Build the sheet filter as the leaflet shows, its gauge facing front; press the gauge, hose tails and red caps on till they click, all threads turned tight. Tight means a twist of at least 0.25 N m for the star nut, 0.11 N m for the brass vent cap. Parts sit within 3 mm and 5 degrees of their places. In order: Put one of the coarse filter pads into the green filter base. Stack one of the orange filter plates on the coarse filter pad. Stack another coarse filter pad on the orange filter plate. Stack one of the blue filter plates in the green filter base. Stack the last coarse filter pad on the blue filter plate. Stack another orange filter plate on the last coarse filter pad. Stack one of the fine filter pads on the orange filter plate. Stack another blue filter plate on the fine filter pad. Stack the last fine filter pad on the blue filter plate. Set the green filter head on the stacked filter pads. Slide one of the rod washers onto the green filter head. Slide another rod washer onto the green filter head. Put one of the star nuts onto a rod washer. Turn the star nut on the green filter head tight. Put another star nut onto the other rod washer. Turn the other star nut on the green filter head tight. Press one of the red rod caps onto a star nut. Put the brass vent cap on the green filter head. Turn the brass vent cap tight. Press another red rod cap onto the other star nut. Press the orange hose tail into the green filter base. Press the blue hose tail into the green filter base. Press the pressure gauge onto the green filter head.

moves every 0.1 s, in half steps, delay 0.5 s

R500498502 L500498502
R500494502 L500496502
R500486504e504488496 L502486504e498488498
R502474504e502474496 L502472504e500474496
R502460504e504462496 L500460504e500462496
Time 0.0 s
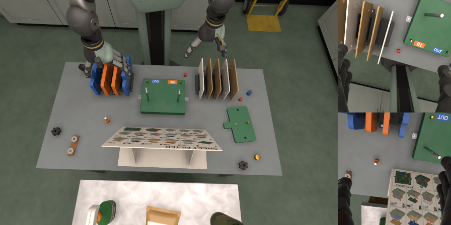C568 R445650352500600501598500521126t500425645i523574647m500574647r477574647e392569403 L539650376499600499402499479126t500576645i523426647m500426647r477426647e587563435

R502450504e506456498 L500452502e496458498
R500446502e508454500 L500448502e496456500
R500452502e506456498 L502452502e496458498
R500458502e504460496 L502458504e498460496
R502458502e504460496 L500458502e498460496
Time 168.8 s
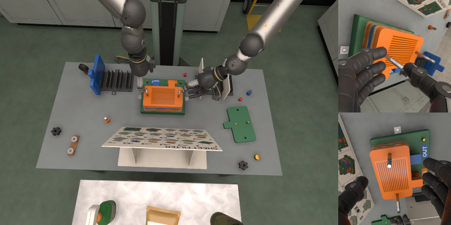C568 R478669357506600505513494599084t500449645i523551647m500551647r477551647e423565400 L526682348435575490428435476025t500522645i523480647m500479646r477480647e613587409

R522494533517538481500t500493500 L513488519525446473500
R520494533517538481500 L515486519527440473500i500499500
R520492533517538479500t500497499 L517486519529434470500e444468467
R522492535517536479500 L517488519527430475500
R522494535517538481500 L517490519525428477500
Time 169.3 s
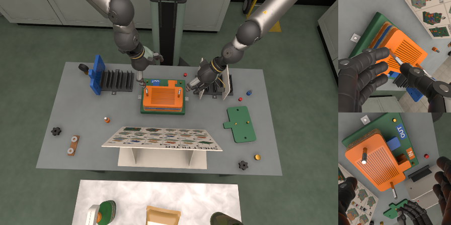C568 R484666365525596516542475587120t500432645i523570647m500570647r477570647e412571401 L529680351450585483433450445016t500517643i523484646m500483646r477484646e614583410

R522494535519538481500 L519494521523426481500
R524494535517536479500 L517498521519426487500e463494482
R524494535517538479500 L517502521516424491500e473496487
R524494537517538481500 L517500519512422493500
R524494537517538481500 L519504519508422496500
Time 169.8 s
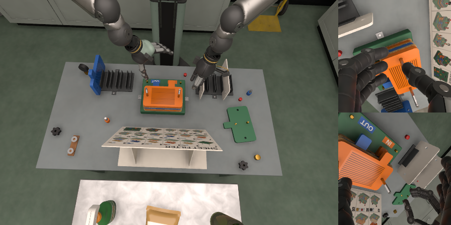C568 R491664374547587518563453562126t500425645i523574647m500574647r477574647e399582406 L534677356481597486469481407020t500520645i523482646m500482647r477482647e604576404

R524494535517536481500e468532534 L519506519506424498500
R522494533515534481500 L517506517504426498500
R520494529513530483500 L513506515502434498500e506506502
R513496519509518489500 L511504511500446500500e508502504
R504498508502506496500 L509502510498458500500e508506504
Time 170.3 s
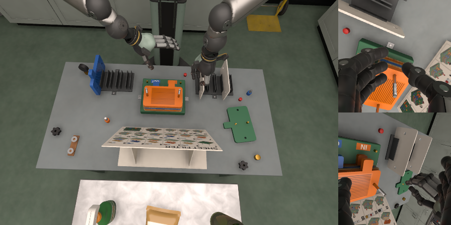C568 R497663383566574511570434528126t500424645i523574647m500574647r477574647e387594415 L539677361497600497538498407020t500520645i523482646m500482647r477482647e598575400

L509504510500464500500e504508502
L509506510500464500500e504508502
L507508512500464500500
L507510512500464500500
L507516510500464500500
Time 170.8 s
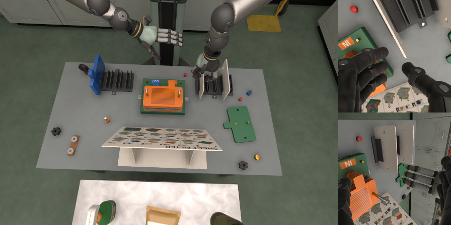C568 R503661390577563500563423499126t500424645i523574647m500574647r477574647e380601423 L543678365500600499586500448020t500520645i523482646m500482647r477482647e601578401

L506524508500466500500
L504536506500480502500
L502542504500492500500
L502530504
L500510502498500500500
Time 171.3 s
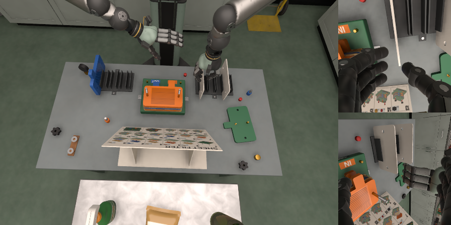C568 R503661390578563499563422499126t500424645i523574647m500574647r477574647e379601423 L545681367500600499598500481020t500520645i523482646m500482647r477482647e603581402

hold
hold
hold
hold
L500498500
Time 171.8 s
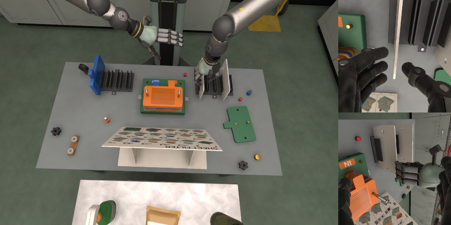C568 R503661390578563499563422499126t500424645i523574647m500574647r477574647e379601423 L546690368500600500600500498020t500520645i523482646m500482647r477482647e603587402

R502500502 L502496500
R502500502
L500498502
hold
hold
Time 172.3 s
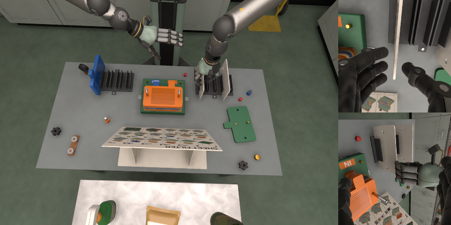C568 R503661390578563499563422499126t500424645i523574647m500574647r477574647e379601423 L546690368500600499600500498020t500520645i523482646m500482647r477482647e604587403

L500512502
L500526502
L500530502
L500528502
L500518502
hold
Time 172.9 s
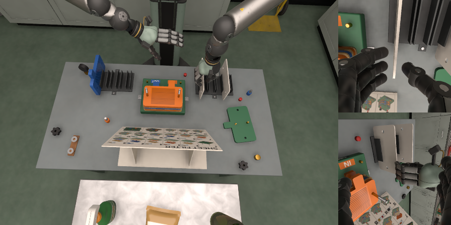C568 R503661390578563499563422499126t500424645i523574647m500574647r477574647e380602423 L546690368500600499600500498020t500520645i523482646m500482647r477482647e604587403

hold
hold
Lt500495500i500503500m500504500r500504500
Lt500494500i500505500m500506500r500505500
Lt500494500r500505500
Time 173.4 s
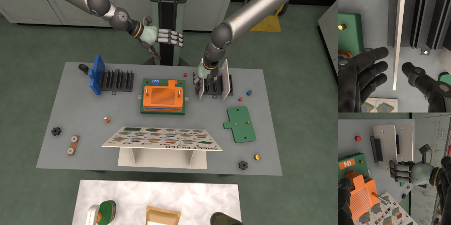C568 R503661390578563499563422499126t500424645i523574647m500574647r477574647e380602423 L546697368500600499600500498020t500520645i523482646m500482647r477482647e602591402

Lt500494500i500505500m500506500r500505500
Lt500494500i500505500m500506500r500505500
Lt500494500i500505500m500506500r500505500
Lt500494500i500505500m500506500r500505500
Lt500499499i500505500m500502499r500505500
Li500505500r500505500
Lt500486493i500506497m500509496r500506497
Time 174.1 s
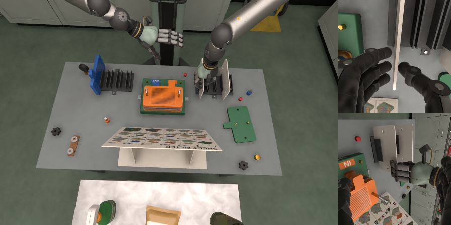C568 R503661390578563499563422499126t500424645i523574647m500574647r477574647e380602423 L546697368500600499600500498007t500513645i523487647m500489647r477488647e602591402

Lt500473485i500511494m500515494r500511494
Lt500464476i500516491m500519491r500516491
L500488502t500466477e496490496
L500468502r500517491e500478500
L500446502t500468478i500517491m500519490e506472502
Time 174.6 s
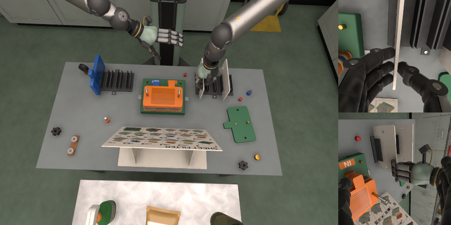C568 R503661390578563499563422499126t500424645i523574647m500574647r477574647e380602423 L546696368500600499600500498002t500512646i523493647m500492647r477493647e602591402

R500498502 L502434504e508464504
L498430504502500504500
L490422501503500512500
L482434505501500520500
L472450503502500530500
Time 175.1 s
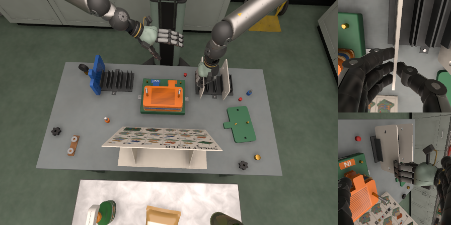C568 R503661390578563499563422499126t500424645i523574647m500574647r477574647e380602423 L546692367500600499600500498000t500508645i523493646m500493647r477493646e603588402

L468468506502500534500
L466474506502500538500
L466478506502500538500
L466478504502500538500
L466478506502500538500
